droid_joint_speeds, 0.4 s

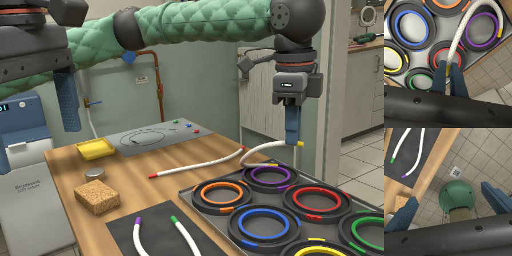R joints 91 27 -63 111 -79 115 -93, 641 -13 246, 0 0 -100, 0 -100 0, 110. L joints 109 40 -105 79 104 -90 25, 919 284 142, 0 0 -100, 22 97 0, 8. Torso joints 514. Camera 906 -298 363, -27 91 -32, 96 26 -8

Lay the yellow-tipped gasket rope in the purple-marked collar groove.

[0.00, 0.00, 0.00, 0.00, 0.00, 0.00, 0.00, 0.00, -0.01, -0.01, -0.07, -0.13, -0.03, 0.06, 0.79, 0.94, -0.002]
